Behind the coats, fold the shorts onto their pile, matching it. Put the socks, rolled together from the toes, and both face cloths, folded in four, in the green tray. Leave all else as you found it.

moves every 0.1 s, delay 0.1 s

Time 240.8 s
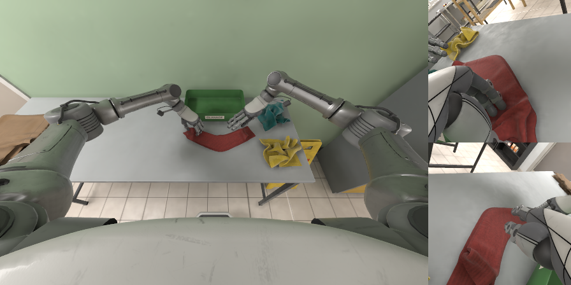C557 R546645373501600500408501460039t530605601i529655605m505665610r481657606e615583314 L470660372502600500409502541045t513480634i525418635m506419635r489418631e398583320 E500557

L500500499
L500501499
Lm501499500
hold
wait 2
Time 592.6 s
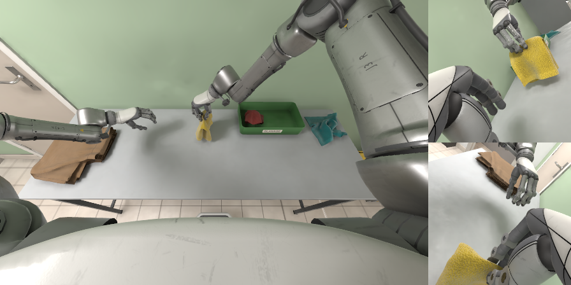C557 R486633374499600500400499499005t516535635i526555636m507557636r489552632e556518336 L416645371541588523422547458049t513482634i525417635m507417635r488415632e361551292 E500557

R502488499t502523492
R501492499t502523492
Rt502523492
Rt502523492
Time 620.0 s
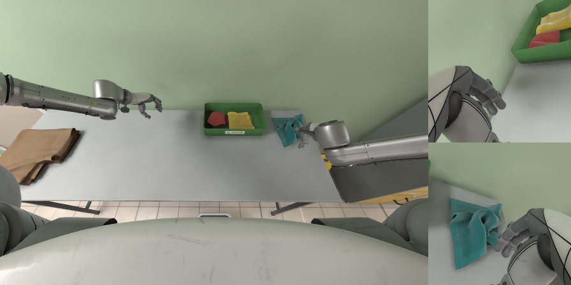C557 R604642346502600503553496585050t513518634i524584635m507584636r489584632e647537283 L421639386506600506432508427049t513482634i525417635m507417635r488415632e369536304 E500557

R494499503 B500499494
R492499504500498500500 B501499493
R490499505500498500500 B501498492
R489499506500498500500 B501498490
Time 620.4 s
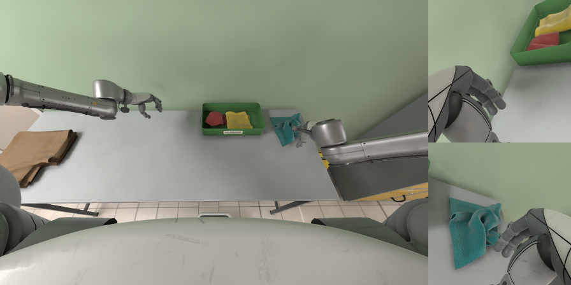C557 R601642348502600503551496586050t513518634i524584635m507584636r489584631e646538286 L421639386506600506432508427049t513482634i525417635m507417635r488415632e370536305 E500557

R488499506500498500500 B500498489
R486499506500497500500 B501497487
R484499507501497500500 B501497486
R484499508501497500500e490503517 B501497485
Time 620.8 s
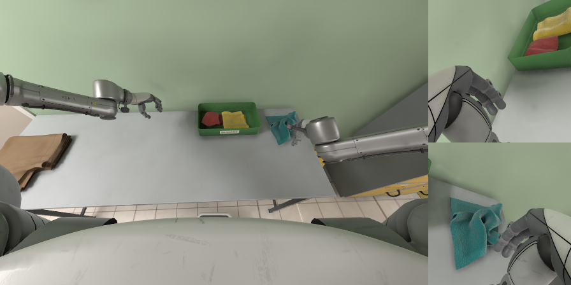C557 R596642351502600503548496588050t513518634i524584635m507584636r489584631e644539290 L421639386506600506432508427049t513482634i525417635m507417635r488415632e370536305 E500557

R482500509500497500500e491500518 B501497484
R480499509500496500500e490501518 B501496482
R479499509500496500500 B501496481
R479500509500496500500 B501496481
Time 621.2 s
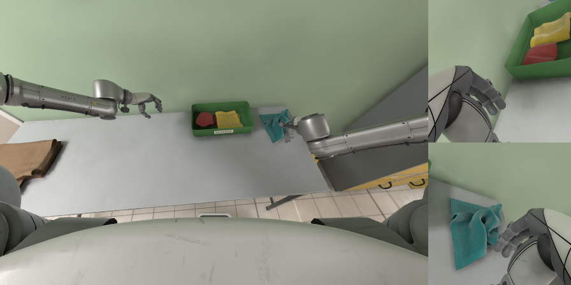C557 R589642354502600504544496590050t513518634i524584635m507584636r489584631e641540296 L421639386506600506432508427049t513482634i525417635m507417635r488415632e370536304 E500557

R477499509500496501500 B501496480
R475499510500496500500 B501496478
R474499510500496500500e484504521 B502496477
R474499510500495500500e483502521 B502496477
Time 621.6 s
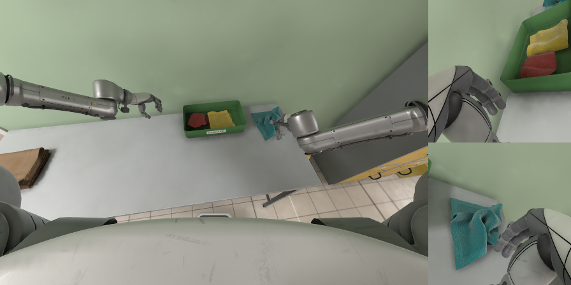C557 R578642359501600503538496592050t513518634i524584635m507584636r489584631e635542304 L421639386506600506432508427049t513482634i525417635m507417635r488415632e370536306 E500557

R473499510501495500500e484502520 B501495477
R472499509501495500500e482504520 B501495476
R471499508500495500500e481505520 B502495475
R471499508500495501500e481503519 B502495475
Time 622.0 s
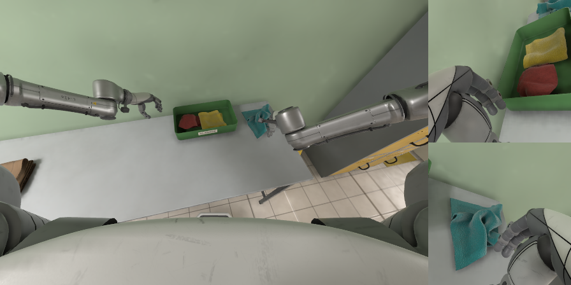C557 R566642363501600504532496595050t513518634i524584635m507584636r489584631e628543312 L421639386506600506432508427049t513482634i525417635m507417635r488415632e370536305 E500557

R470500508500495501500 B501495475
R469499508500495500500 B501495474
R469498507500495500500 B502495474
R469499506501495500500e478504518 B502495474
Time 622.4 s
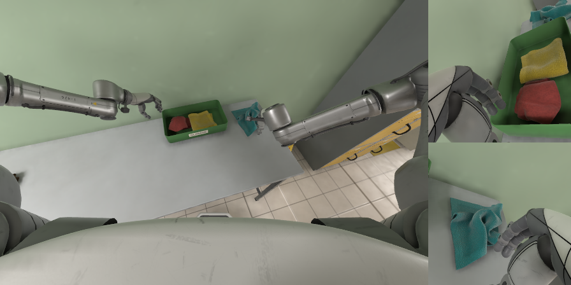C557 R554642366501600503525497597050t513518634i524584635m507584636r489584631e620545319 L421639386506600506432508427049t513482634i525417635m507417635r488415632e371536305 E500557

R469499506501494500500e478503517 B502495474
R469499505500494500500e477502516 B501495474
R469499504500495500500e477504516 B501494474
R469499504500495501500e477503515 B501495474
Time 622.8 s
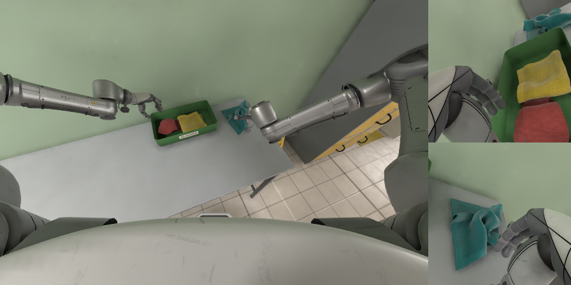C557 R542642369501600504518496598050t513518634i524584635m507584636r489584631e612545325 L421639386506600506432508427049t513482634i525417635m507417635r488415632e370536304 E500557

R469499503500495501500 B502495474
R470499503500495500500 B502495475
R470499502500495500500 B502495476
R472499502501495500500e478503510 B501495476
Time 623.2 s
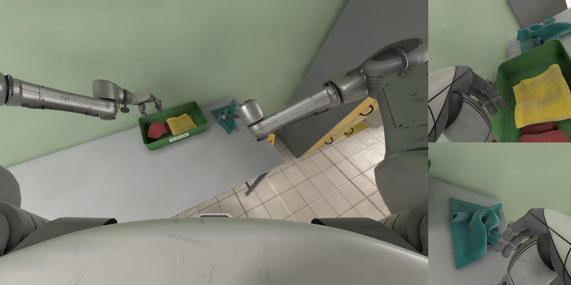C557 R528642371500600503510497599050t513518634i524584635m507584636r489584631e601547330 L421639386506600506432508427049t513482634i525417635m507417635r488415632e371536305 E500557

R473499501501495500500e477502510 B501495477
R473499500500496501500e478504509 B501496478
R474498500500496501500e481504507 B502496478
R475499499500496500500e480504507 B502496479
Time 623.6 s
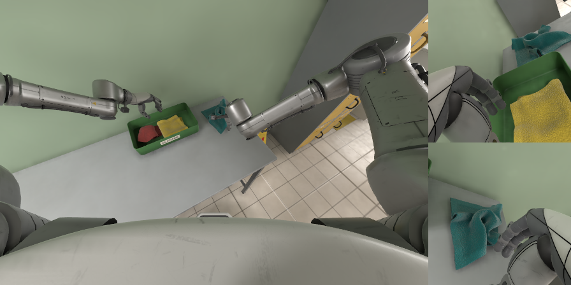C557 R516642372500600504504496600050t513518634i524584635m507584636r489584631e593548334 L421639386506600506432508427049t513482634i525417635m507417635r488415632e370536305 E500557

R476499499500496500500e481502506 B501496480
R478500499500496500500e483504505 B501496481
R479498498501496501500e482502505 B501496482
R481499498501497501500 B501497484
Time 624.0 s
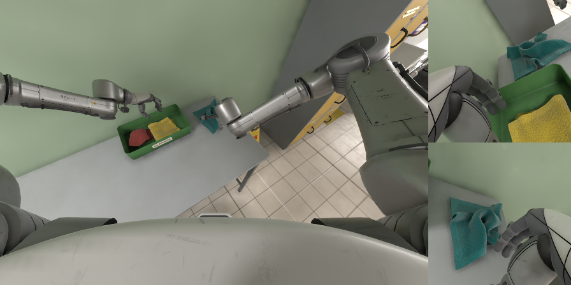C557 R507642371500600503498497600050t513518634i524584635m507584636r489584631e586549336 L421639386506600506432508427049t513482634i525417635m507417635r488415632e370535304 E500557

R482499499500497500500 B501497485
R483500497500497500500 B501497485
R485498498500497500500 B501497487
R487499498 B501498488
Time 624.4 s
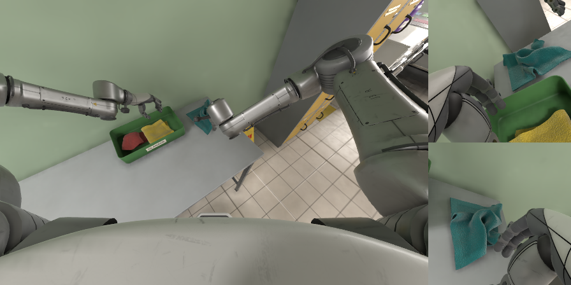C557 R498642371500600504493496600050t513518634i524584635m507584636r489584632e579550338 L421640386506600506432508427049t513482634i525417635m507417635r488415632e370536304 E500557

R488499498500498500500 B501498490
R490499498 B500498491
R491499498501498501500 B500499492
R494498498 B500499494
